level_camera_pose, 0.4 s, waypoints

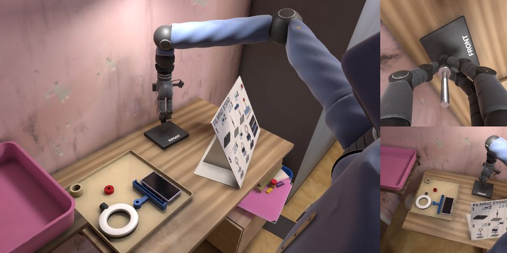R -63 738 1114, 0 100 1, 27 1 -96, 13, tips 0 -20 176, 15 16 178, -15 15 178. Base. Camera 851, 4 58 81, 100 -8 0
R484685529500600501527501404013t500500500i500500500m500500500 B500500500

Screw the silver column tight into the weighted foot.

R485684528501600500448501415000t500511496i500492497m500493498
